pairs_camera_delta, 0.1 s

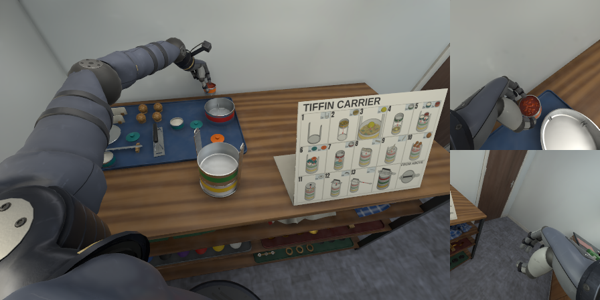R 555 307 25, 18 40 90, 85 -52 6, 26, tips 15 26 124, 24 67 125, 6 67 125, -10 40 66, -21 39 59. L -72 -278 826, 34 65 68, -12 75 -65, 32, tips 15 -12 124, 15 -75 125, 6 -44 63, -10 -41 57, -22 -42 52. Head 30 49. Camera 545, 0 -66 -75

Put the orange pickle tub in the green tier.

R: position x=+0 y=+0 z=+0 thumb thumb_x=+0 thumb_y=+0 thumb_z=+0 index index_x=+0 index_y=-1 index_z=+0 middle middle_x=+0 middle_y=+0 middle_z=+1 ring ring_x=+0 ring_y=+0 ring_z=+0 little little_x=+0 little_y=+0 little_z=+0 | L: position x=+14 y=+0 z=-28 rotation rx=-0.3 ry=+3.8 rz=+4.4 grip=-15 thumb thumb_x=+1 thumb_y=-11 thumb_z=-1 index index_x=+1 index_y=+11 index_z=-2 middle middle_x=+0 middle_y=-1 middle_z=+0 ring ring_x=-1 ring_y=-1 ring_z=-1 little little_x=+0 little_y=+0 little_z=+0
